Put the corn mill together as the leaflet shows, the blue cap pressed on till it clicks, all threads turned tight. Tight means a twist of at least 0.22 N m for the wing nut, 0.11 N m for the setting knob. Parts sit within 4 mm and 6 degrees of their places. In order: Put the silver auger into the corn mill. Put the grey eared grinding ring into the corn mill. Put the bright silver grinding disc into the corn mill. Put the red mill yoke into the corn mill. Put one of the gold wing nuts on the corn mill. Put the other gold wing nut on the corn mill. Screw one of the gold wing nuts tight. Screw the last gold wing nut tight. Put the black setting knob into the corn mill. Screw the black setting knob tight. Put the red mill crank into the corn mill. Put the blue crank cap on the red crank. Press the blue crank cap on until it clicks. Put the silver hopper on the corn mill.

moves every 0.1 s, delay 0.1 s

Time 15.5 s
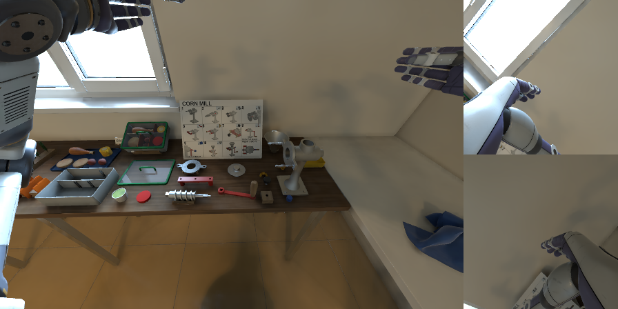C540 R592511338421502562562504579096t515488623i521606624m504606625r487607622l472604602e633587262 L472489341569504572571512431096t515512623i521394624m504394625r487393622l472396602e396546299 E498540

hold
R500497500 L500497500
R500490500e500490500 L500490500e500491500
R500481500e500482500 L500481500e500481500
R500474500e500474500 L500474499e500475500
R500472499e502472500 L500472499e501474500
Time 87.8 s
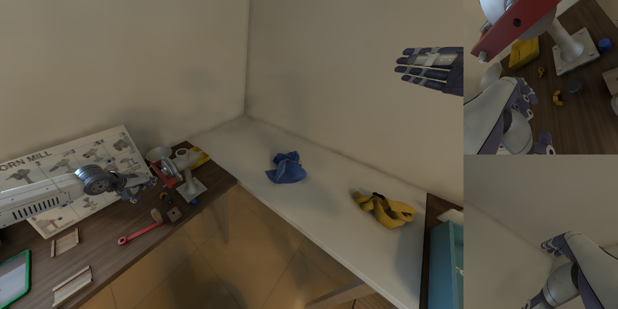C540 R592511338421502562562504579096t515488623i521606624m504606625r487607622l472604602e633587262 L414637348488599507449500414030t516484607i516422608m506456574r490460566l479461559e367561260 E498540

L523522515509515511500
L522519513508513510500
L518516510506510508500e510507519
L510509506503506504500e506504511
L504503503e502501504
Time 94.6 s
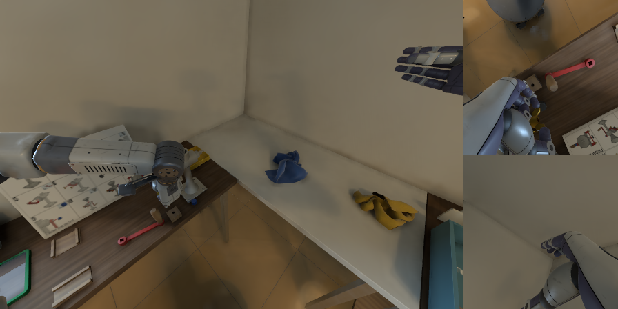C540 R592511338421502562562504579096t515488623i521606624m504606625r487607622l472604602e633586262 L438607330429549551466413536021t517479607i517429608m506455565r490458558l478459552e392540294 E498540

L502500501499500497500
L503500502499500497500
L503500502
L502500502
hold
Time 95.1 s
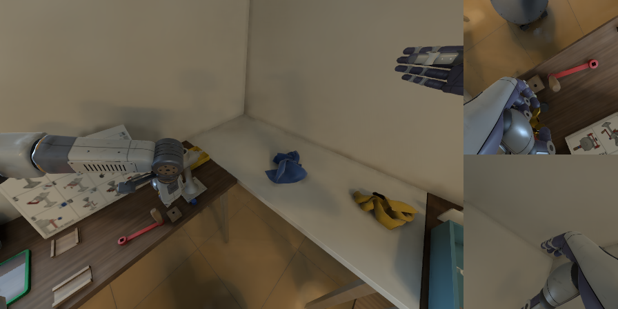C540 R592511338421502562562504579096t515488623i521606624m504606625r487607622l472604602e633586262 L439607330431552550463415537021t517479607i517429608m506455565r490458558l478459552e392540294 E498540

hold
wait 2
L501501500
hold
L502501501500499500500
L502500502
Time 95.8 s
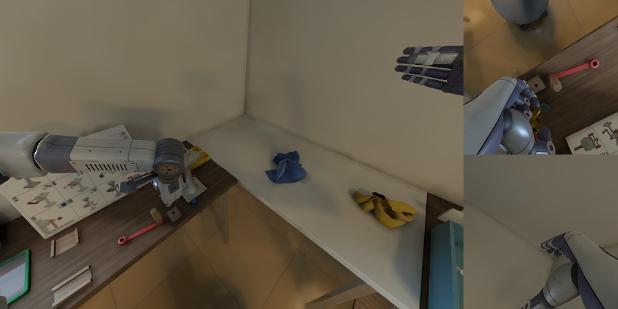C540 R592511338421502562562504579096t515488623i521606624m504606625r487607622l472604602e633586262 L439607330431552550463415537021t517479607i517429608m506455565r490458558l478459552e392540295 E498540

hold
hold
hold
L501500501
L502500502
L503500503
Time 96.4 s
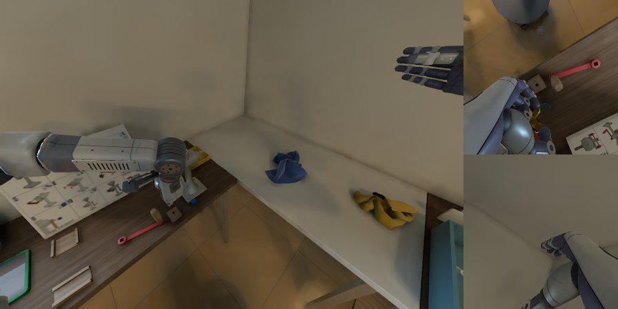C540 R592511338421502562562504579096t515488623i521606624m504606625r487607622l472604602e633586262 L440607331431552550462415537021t517479607i517430608m506455565r490458558l478459552e393540295 E498540

L503500503
L503500503
L503500503
hold
hold
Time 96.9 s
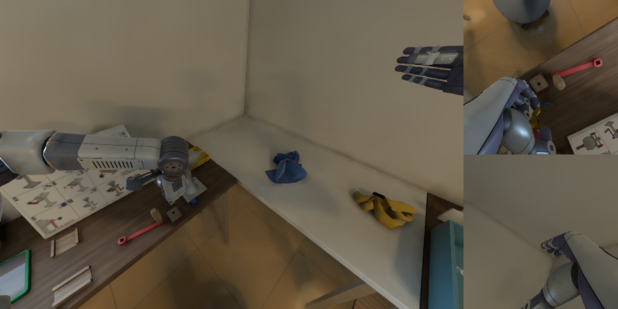C540 R592511338421502562562504579096t515488623i521606624m504606625r487607622l472604602e633586262 L441607332430552550462415537021t518479607i517430608m506455565r490458558l478459552e394540297 E498540

hold
Lt499497499i501505498r500499500
Lt499499500i500502500r500499500
Lt500501500i500499500r500501500
Lt499503500i499496500r500501500
Lt497505500i499494500
Lt499505500i499492499m500501504r500500503l500501503
Lt499503500i499495499m500501507r500500504
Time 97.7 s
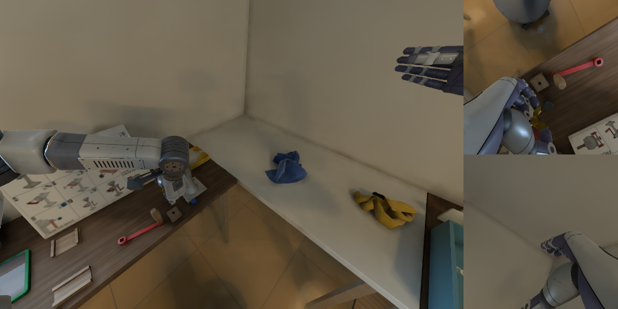C540 R592511338421502562562504579096t515488623i521606624m504606625r487607622l472604602e633586262 L442607333431552550462415537028t516483607i516425608m506455565r490459558l478459552e394540296 E498540

Lt500501500m500501507
L501500499m500500505r500500502l500500502
L505497496r500500502
L508493492r500500502l501500502
L507490486m500500501r500500502
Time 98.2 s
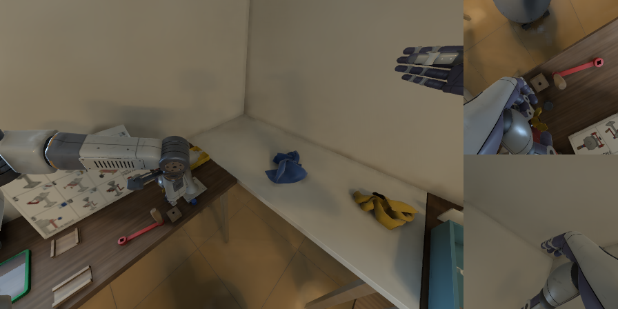C540 R592511338421502562562504579096t515488623i521606624m504606625r487607622l472604602e633586262 L443607332431552550462415537031t516485607i516421607m506456573r490459563l478460556e395540297 E498540

L504490482r500500502l500500502
L501493486r500500502l500500502
hold
Lr500501501l501501501
hold
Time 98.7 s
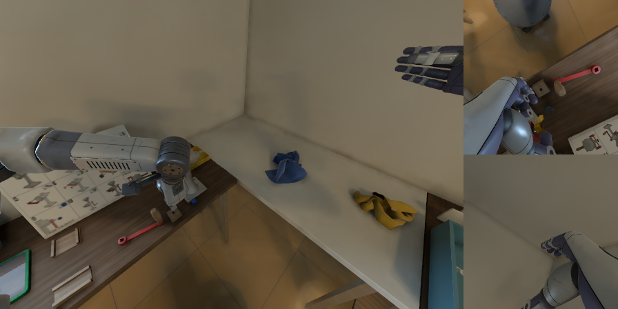C540 R592511338421502562562504579096t515488623i521606624m504606625r487607622l472604602e633586262 L444603326431552550462415537031t516485607i516421607m506457574r490459565l478460559e395538296 E498540

hold
L488495496498501498500t501488499i501512500
L475488491497502495500e472495473
L461481487496503492500t501490499i501507500
L453479485495504490500t500498500i500500499
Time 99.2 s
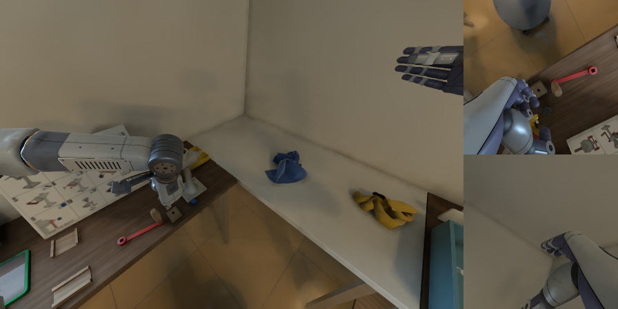C540 R592511338421502562562505579096t515488623i521606624m504606625r487607622l472604602e632586262 L438601324434556549460417540016t517475607i517431608m506457574r490460566l479461559e385537287 E498540

L446483488494504488500t499504499i500502499m500500499r500500499l500500499
L444490494494505486500t499504500i500503501m501500500r500500501l501500500
L446501505494505484500t500498500i500503501m500500501l500500501
L448511515494505483500m500500501r500500501l500500501
L455522525495505483500t501500500
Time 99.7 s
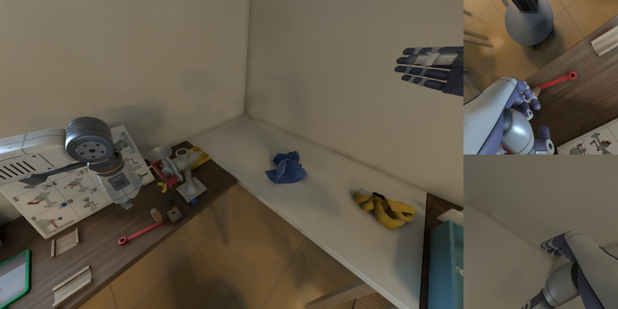C540 R592511338421502562562504579096t515488623i521606624m504606625r487607622l472604602e633587262 L413597322453575548445433551014t516475606i517434608m506457574r490460567l479461560e366546257 E498540

L463529531496504482500t501499499i501503499m500500498r500500498l500500499
L474535536497503482500t501499500i500500499m500499500r500500499
L482538539498503482500i500502499m500500499e505505516
L490539540500502482500i500499500m500500501r500500501l501500500e508505524
L495538540501501483500i500499501
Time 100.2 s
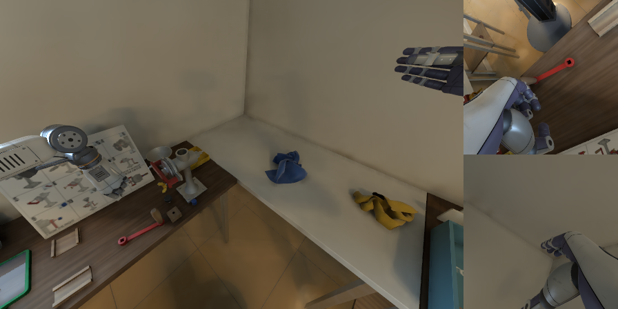C540 R592511338421502562562504579096t515488623i521606624m504606625r487607622l472604602e633586262 L400613338482588544431456558011t518473606i518435607m506456574r490460566l478461559e367550260 E498540

L500539540502500483500
L505539541503499483500
L511538540503497483500
L516536539504496483500
L522534538505494484500
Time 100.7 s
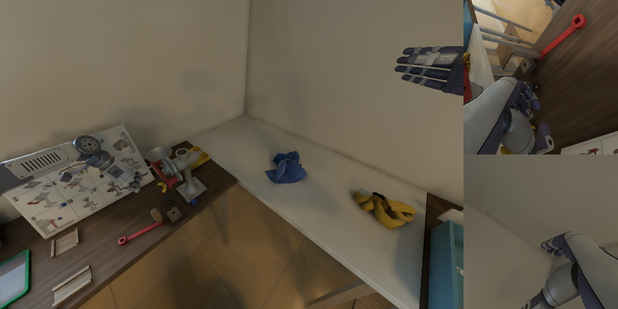C540 R592511338421502562562504578096t515488623i521606624m504606625r487607622l472604602e633586262 L402632358507588547420477555012t518472606i518434608m506456574r490460566l479461559e375561277 E498540

L528530537507493485500
L535526535507491486500e522536519
L541521532508489486500e518536510
L547515527507488488500e514531503
L549508522507487490500e509525500
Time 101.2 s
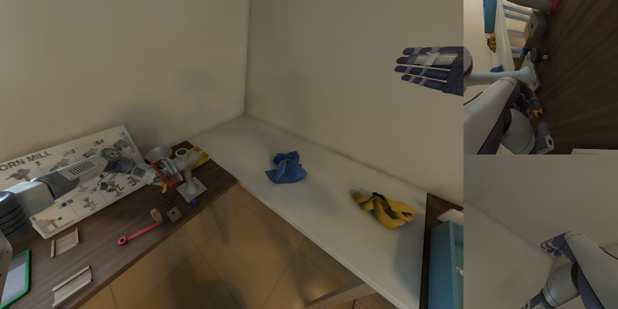C540 R592511338421502562562504579096t515488623i521606624m504606625r487607622l472604602e633586262 L418645375520579558409493540012t518472606i518434608m506456574r490460566l479461559e385577285 E498540

L544502517506489492500
L533500511505492495500
L519498506503496497500
hold
hold
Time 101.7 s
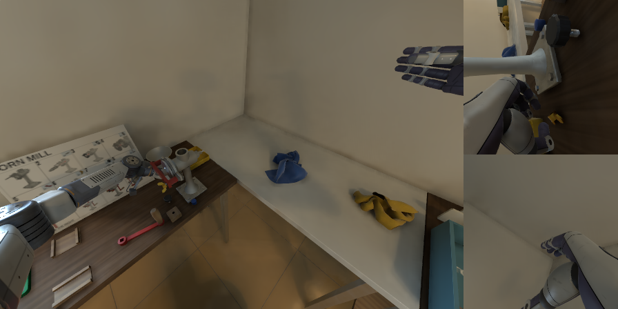C540 R592511338421502562562504579096t515488623i521606624m504606625r487607622l472604602e633586262 L434646382519572567404500527012t518472606i518434608m506456574r490460566l479461559e387582285 E498540

hold
hold
L500508503
L500516506501499500500
L501520507
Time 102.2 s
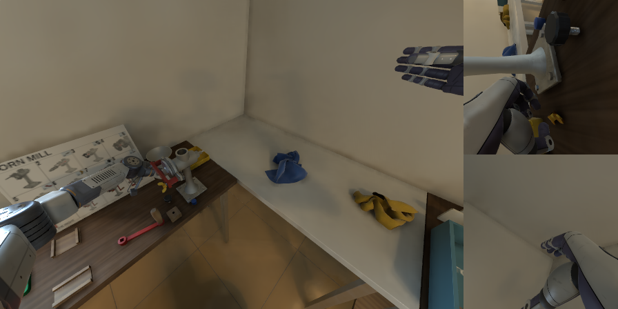C540 R592511338421502562562504579096t515488623i521606624m504606625r487607622l472604602e633586262 L434649384519572567404500527012t518472606i518434608m506456574r490460566l479461559e389584286 E498540

L501517507
L501510504
L501504501
hold
hold
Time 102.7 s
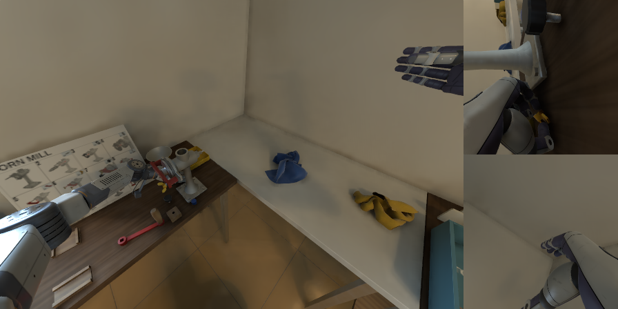C540 R592511338421502562562504579096t515488623i521606624m504606625r487607622l472604602e633586262 L435653385518571568403500526012t517472606i518434608m506456574r490460566l479461559e393587288 E498540

hold
Lt500495500i500505500
hold
Li500505500
Lt500498500i501505500
Li501505500
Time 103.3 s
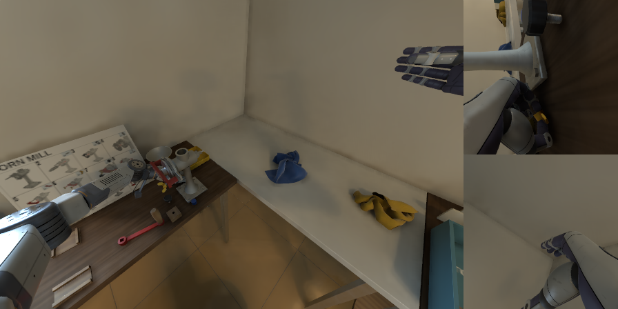C540 R592511338421502562562504579096t515488623i521606624m504606625r487607622l472604602e633586262 L435653385518571568404500526004t517468606i518439608m506457574r490460566l479461559e392587288 E498540

Lt500498500i501505500
Lt500497500i500505500
Lt500500499i500502499
Lt501498498i501503498m500500497r500500497l500500498
hold
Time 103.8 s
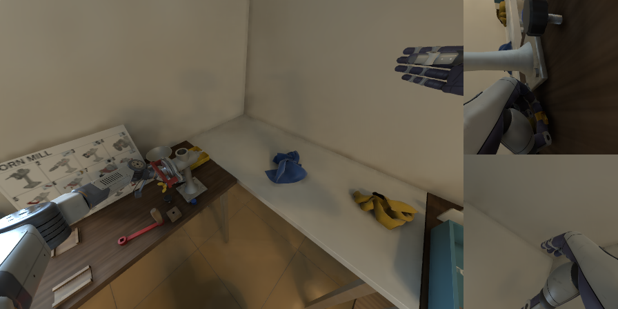C540 R592511338421502562562504579096t515488623i521606624m504606625r487607622l472604602e633586262 L435653385518571568403500526002t517467606i518442608m506456573r490460565l479461559e392587288 E498540

L499500500t501496498i501504498m500500497r500500497l501500497
L499498500t500497499m500500497r500500497
L499495500t500497499m500500497r500500497l501500498
L500492501t500498500i500502500m500500497r500500497l500500498
L500489501t500499500m500500497r500499498l500499499
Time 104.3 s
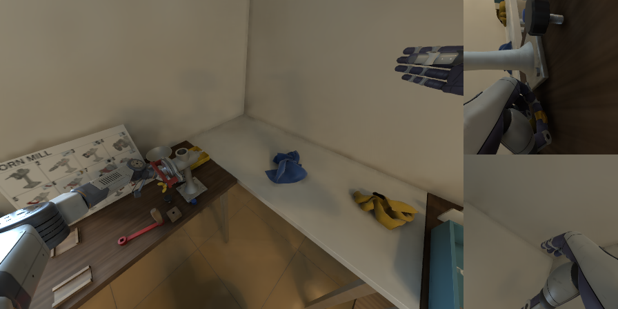C540 R592511338421502562562504579096t515488623i521606624m504606625r487607622l472604602e633586262 L435652385518571567403500526001t518466606i519443608m506456568r490460561l479461555e392586287 E498540

L501485500i500502499m500500499
L492483500l500499500
L479483499m500500501r500499500
L464488496
L455495490500499500500
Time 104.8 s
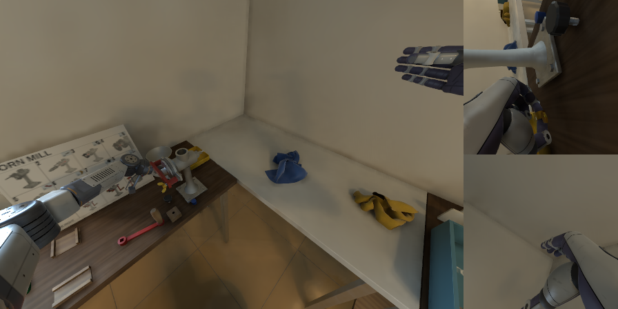C540 R592511338421502562562504579096t515488623i521606624m504606625r487607622l472604602e633586262 L427644385518571568403500526001t518466606i519443608m506456568r490459560l479460554e388583285 E498540

L459503479499498500500e480494477
L471508465499496500500e472494467
L485510455500495500500e468493457
L492508451500493500500e469492453
L492506460500493500500e477491462
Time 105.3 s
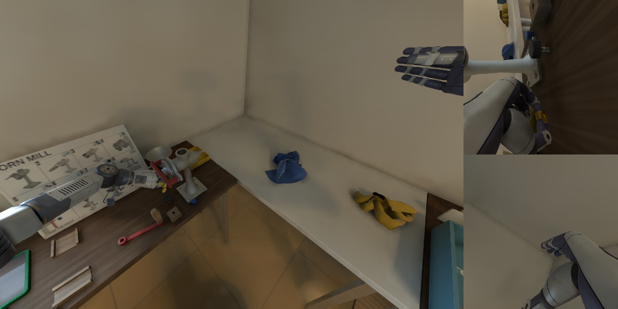C540 R592511338421502562562504579096t515488623i521606624m504606625r487607622l472604602e633586262 L414648368513572568402500519001t518466606i519443608m506456568r490459560l479460554e375580268 E498540

L487507478500495499500e488496476
L487511493500497499500e498506490
L491513500e502510496
L498512501e504511500
L500508500e503509500
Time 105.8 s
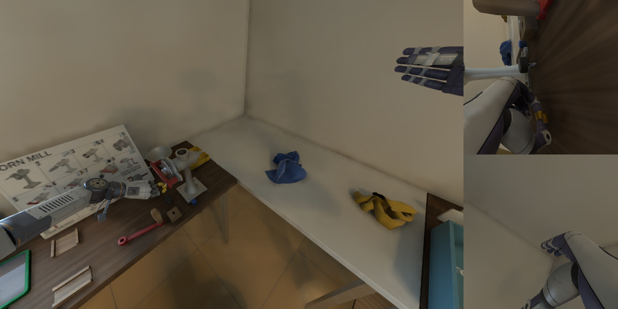C540 R592511338421502562562504579096t515488623i521606624m504606625r487607622l472604602e633586262 L410652362510572569401501514001t518466606i519443608m506456568r490459560l479460554e373582262 E498540

L501504500e502506499
L499502500
L500501500
hold
hold
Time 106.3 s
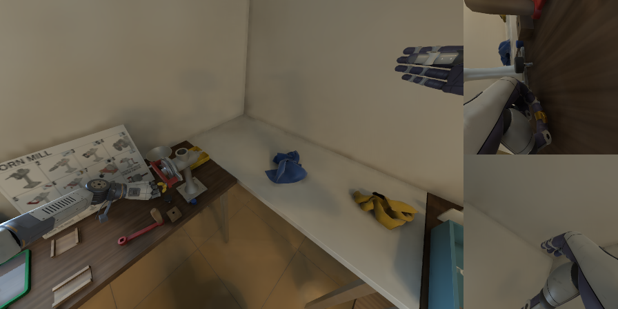C540 R592511338421502562562504579096t515488623i521606624m504606625r487607622l472604602e633586262 L410653362510572569401500514001t518466606i519443608m506456568r490459560l479460554e373583262 E498540

Li500501500
Lt501500500i500500501
Lt500502500i500498500
Lt500505501i500495500
Lt500508502i499491500m500500502r500500502l500500501
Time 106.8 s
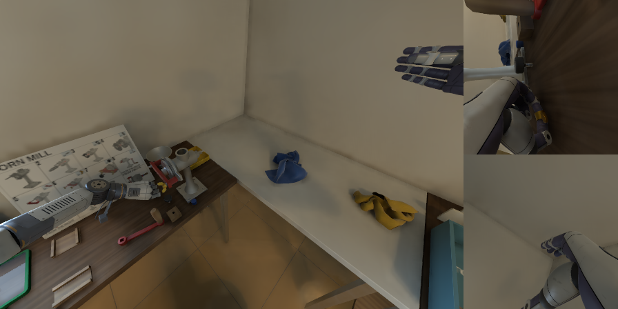C540 R592511338421502562562504579096t515488623i521606624m504606625r487607622l472604602e633586262 L410653362510572569401500514004t518468606i519441608m506456568r490459560l479460554e373583262 E498540

Lt499508502i498490500m500500504l500500502
Lt500507501i499492500m500500505l500500503
Lt500505500i500499500r500500502l500500502
L499497501m500500502l500500502
L499490501m500500501r500500502
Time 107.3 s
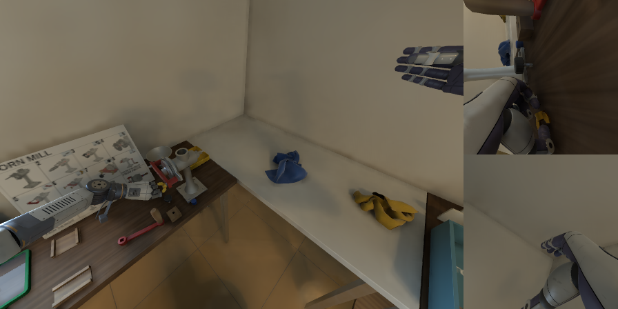C540 R592511338421502562562504579096t515488623i521606624m504606625r487607622l472604602e633586262 L410653362510572569401500514017t517477607i517433608m506456573r490459563l478460558e373583262 E498540

L500483500t501498500i500501500r499500502
L500480500t501496500m500500501l500501501
L501484500t500496500r500501501
Lr500501501
L500498500l501500501
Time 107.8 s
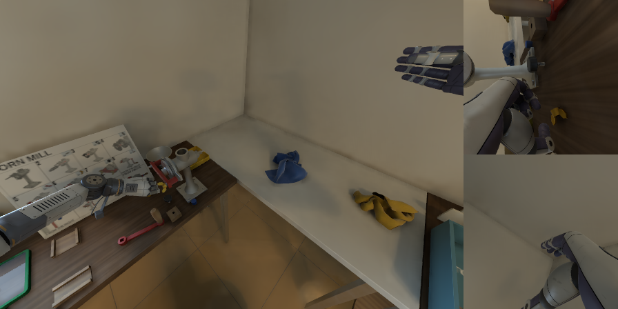C540 R592511338421502562562504579096t515488623i521606624m504606625r487607622l472604602e633586262 L410646362510572569401500514013t517473607i518434608m506457574r490460565l478461559e371580261 E498540

hold
hold
L500500500497497498500t499506500i499494500
L499499500494493496500t498512501i499488500
L499499500492490493500t498510500
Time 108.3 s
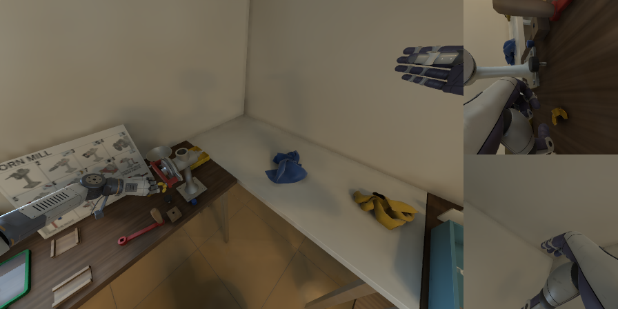C540 R592511338421502562562504579096t515488623i521606624m504606625r487607622l472604602e633586262 L410646362509574567401503510021t516479607i517427608m506457574r490460566l479461560e371580261 E498540

L498499500490488492500t499506500i499494500
L498500500489487491500t500502500
L498499500489486491500
L498499500489486491500
L498499500489486491500e499494501
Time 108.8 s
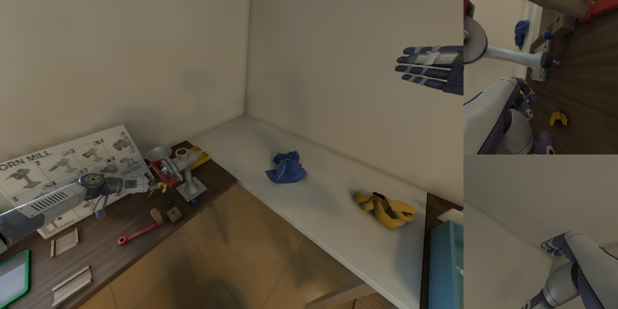C540 R592511338421502562562504579096t515488623i521606624m504606625r487607622l472604602e633586262 L409646361507584554403518486030t515484607i516422608m506457574r490460566l479461560e371578260 E498540

L498499500489487491500
L498499500489487491500
L498499500489487491500
L498499500489487491500
L497500500490487491500
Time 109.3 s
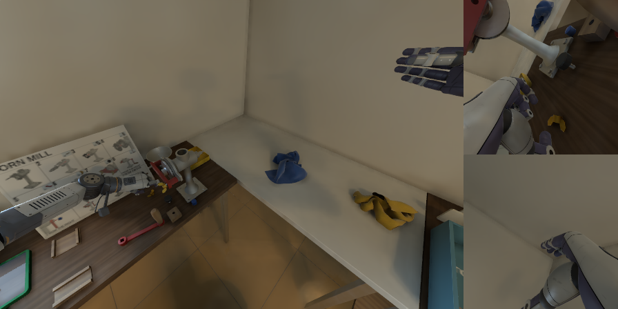C540 R592511338421502562562504579096t515488623i521606624m504606625r487607622l472604602e632587262 L408646361511591539412527460030t515484607i516422608m506457574r490460566l479461560e370577261 E498540

L497500500489486491500
L497500500489486491500
L498499501489487491500
L497500500489487491500
L497500500489487491500
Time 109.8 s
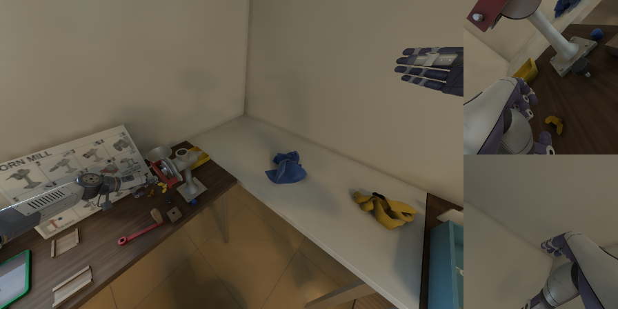C540 R592511338421502562562504579096t515488623i521606624m504606625r487607622l472604602e632587262 L407646360518595525429530436030t515484607i516422608m506457574r490460566l479461560e370575261 E498540

L497500500489486491500e499493503
L497500500489486491500
L497500500489487491500
L497500500489487491500
L498500500489487491500
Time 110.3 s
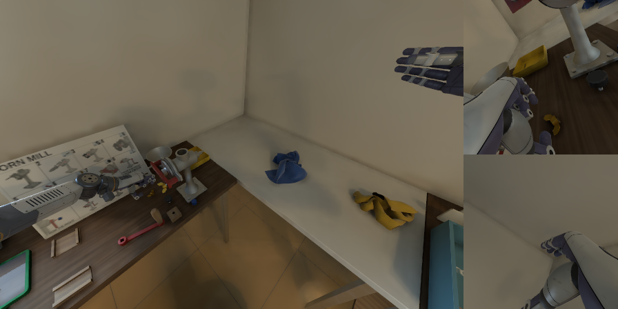C540 R592511338421502562562504579096t515488623i521606624m504606625r487607622l472604602e633587262 L406646360529595512451525417030t515484607i516422608m506457574r490460566l479461560e370573262 E498540

L497500500490487492500
L497500499491489493500
L498500499493492495500
L499500500496496497500
hold
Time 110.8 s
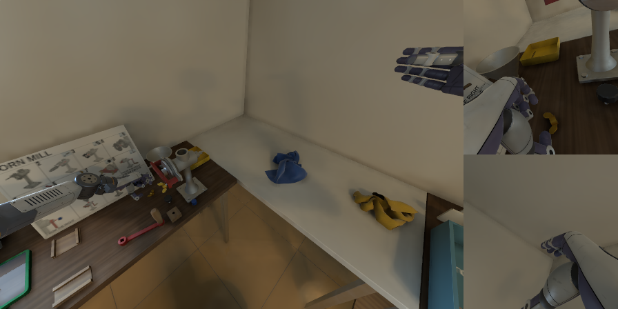C540 R592511338421502562562504579096t515488623i521606624m504606625r487607622l472604602e633587262 L405646359538593504468518407030t515484607i516422608m506457574r490460566l479461560e370571263 E498540

hold
hold
L502509500501501501500
L504516500501502501500
L505520500501502500500
L504517501
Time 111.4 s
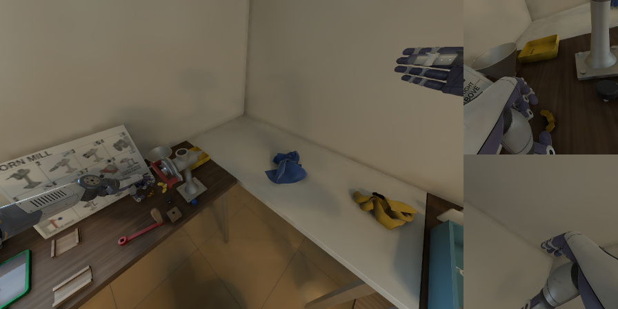C540 R592511338421502562562504579096t515488623i521606624m504606625r487607622l472604602e633587262 L406651359537593504466518408030t515484607i516422608m506457574r490460566l479461560e371574264 E498540

L502511500
L501504500
hold
Lt500501500
hold
Lt501496499i501505499
Li501505500
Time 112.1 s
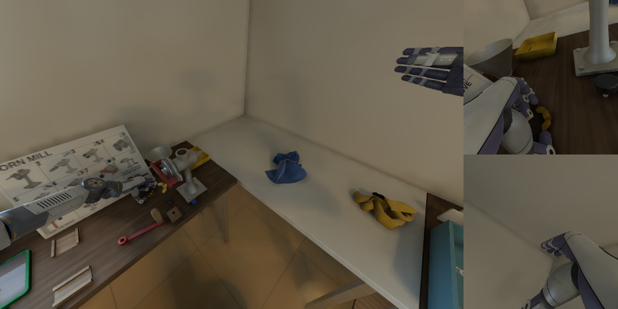C540 R592511338421502562562504579096t515488623i521606624m504606625r487607622l472604602e632587262 L407653360538593505466518408030t516484607i516422608m506457574r490460566l479461560e372576265 E498540

Lt501495500i501505500
Lt500496500i500505500
Li500505500
Lt499499500i500505500
Lt499500500i500501499m500500499l500500499
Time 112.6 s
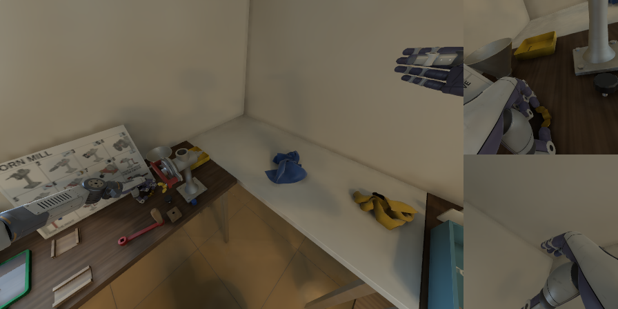C540 R592511338421502562562504579096t515488623i521606624m504606625r487607622l472604602e632587262 L407653360538593504466518408021t517479607i517429608m506457574r490460566l479461560e372576265 E498540

Lt500498499i501503498m500500497r500500497l500500497
L500500500
L500497500t500496499i501505499m500500497r500500497l501500497
L500494500t500498499i500504499m500500497r500500497
L500491500m500500497l500499498
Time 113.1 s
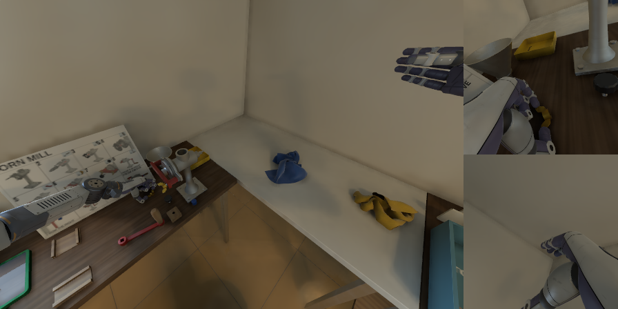C540 R592511338421502562562504579096t515488623i521606624m504606625r487607622l472604602e633587262 L407653359538593504466518408021t517479607i517429608m506456571r490460562l479460556e372576264 E498540

L500487500i500503499m500500497r500499498
L500481500m500500499
L500473500497498500500r500499500
L502463498492493499500
L502457496488489499500
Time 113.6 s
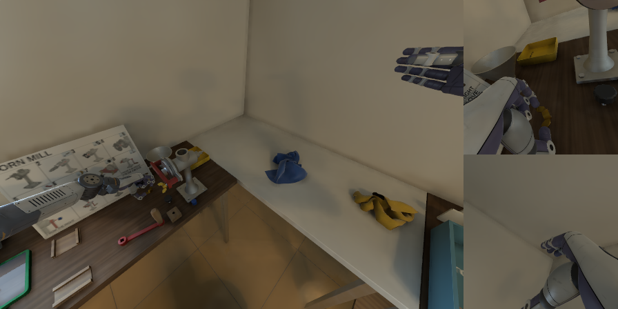C540 R592511338421502562562504579096t515488623i521606624m504606625r487607622l472604602e633587262 L407644359538593503467516407020t517478607i517429608m506456568r490459560l478459555e369569262 E498540

L503456495486487498500
L503459495485487498500
L503462495484486498500i501504499
L503466495484486498500t500498499i501505499m500500499r500499499
L502469496485486498500t500497499l501500499
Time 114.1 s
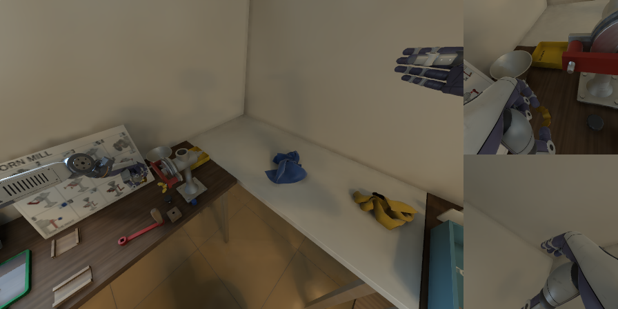C540 R592511338421502562562504579096t515488623i521606624m504606625r487607622l472604602e633587262 L408624356541591489489493401020t517478607i517429608m506456568r490459560l478459555e367557260 E498540

L502471496485486498500m500499498r500499498
L503475495485486498500m500499498l500500498
L503478495485487498500t499498499i500504499l500500499e503486505
L503481495485487498500m500500501
L502483495485487498500r500501501l500500501
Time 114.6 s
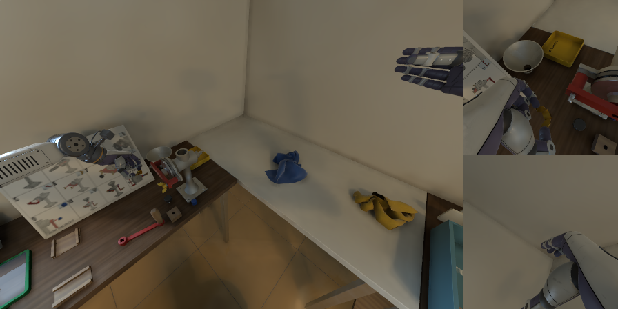C540 R592511338421502562562504579096t515488623i521606624m504606625r487607622l472604602e633586262 L410610353548585478512469406021t517478607i517429608m506455565r490458558l478459553e368550262 E498540

L502487495485486498500
L502490495485486498500m500501501r500500501
L503493495485487498500
L503496494484487498500t500498500i500502500m500500501r500500501l501500501
L502499494485487498500t501496501i501504501m500500507r500501507l501502506
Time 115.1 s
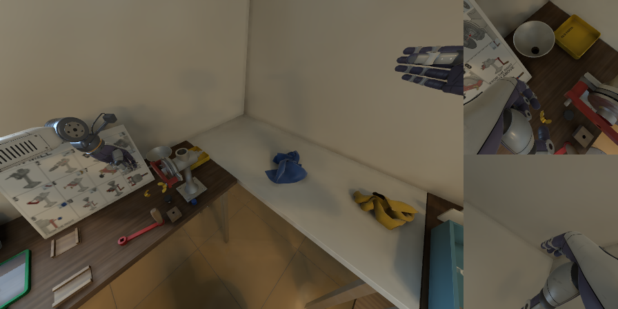C540 R592511338421502562562504579096t515488623i521606624m504606625r487607622l472604602e633586262 L411604350557576469531446422017t516477606i517433607m506456567r490458560l478459554e370547266 E498540

L502502494485487498500t501496501i500504501
L502505494485486498500t501496500i501505500r500501504
L505507497486487498500t500496500i500505500
L505506500491492499500t500497500i500505500
Lt500497500i500505500
